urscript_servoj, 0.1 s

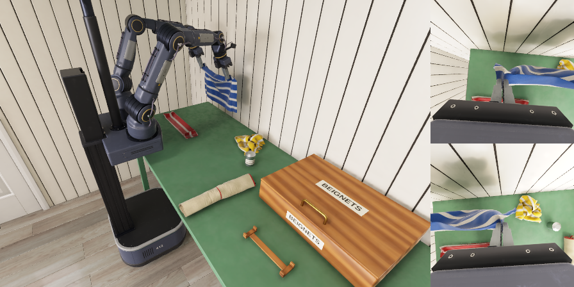R joints -17 31 1 73 -27 64 24, 591 -139 385, 34 0 -94, 0 -100 0, 3. L joints -40 34 -42 74 1 60 4, 590 164 384, 34 0 -94, 0 -100 0, 3. Torso joints 592. Base. Camera -169 -1231 794, 44 71 -55, 85 -53 -1
servoj([-0.3038, 0.5339, 0.0102, 1.2816, -0.4781, 1.1192, 0.4158]) # right
rq_move(249) # right
servoj([-0.7061, 0.5956, -0.7340, 1.2986, 0.0181, 1.0495, 0.0615]) # left
rq_move(249) # left
set_torso([0.592])
set_base([0.000, 0.000, 0.0000])

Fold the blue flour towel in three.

servoj([-0.3152, 0.5509, 0.0058, 1.3036, -0.4862, 1.0877, 0.4425]) # right
rq_move(247) # right
servoj([-0.6790, 0.5932, -0.7284, 1.3292, 0.0218, 1.0109, 0.0381]) # left
rq_move(247) # left
set_base([0.000, 0.000, 0.0001])
